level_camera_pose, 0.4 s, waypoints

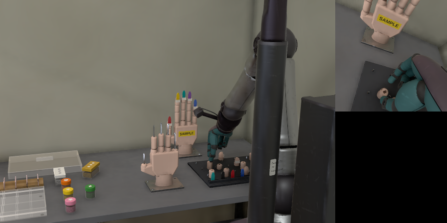R 153 559 1458, -17 99 -1, -4 0 100, 16, tips 15 25 125, 15 69 125, 6 44 74, -10 40 66, -22 39 60. Camera 616, 0 27 96, 100 -1 0
R538640615483599499496500600016t500500500i500500500m500500500r500500500l500500500

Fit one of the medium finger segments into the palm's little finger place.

R538646614483599499496500600016t500499500m500500499
